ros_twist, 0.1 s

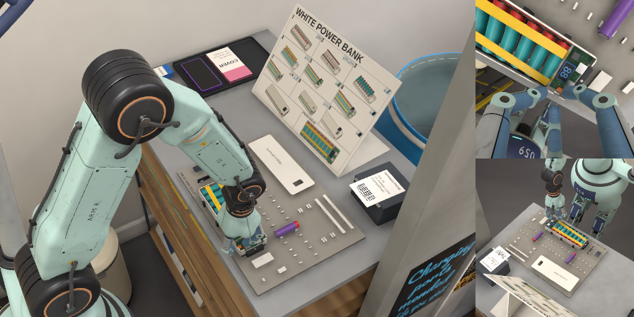R 345 38 53, -1 9 -100, 3 -100 -9, 24, tips 0 -20 146, 18 11 147, -18 10 146. Base. Camera 40 -531 1062, 32 59 -74, 88 -48 0

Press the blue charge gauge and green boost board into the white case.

twist: {linear: {x: 0.003, y: 0.002, z: 0.005}, angular: {x: -0.23, y: -0.03, z: 0.02}}
gripper: {position: 0.024}
thumb: {thumb_x: 0.000, thumb_y: 0.000, thumb_z: 0.000}
index: {index_x: 0.000, index_y: 0.000, index_z: 0.000}
middle: {middle_x: 0.000, middle_y: 0.000, middle_z: 0.000}
cmd_vel: {linear: {x: 0.000, y: 0.000}, angular: {z: 0.00}}
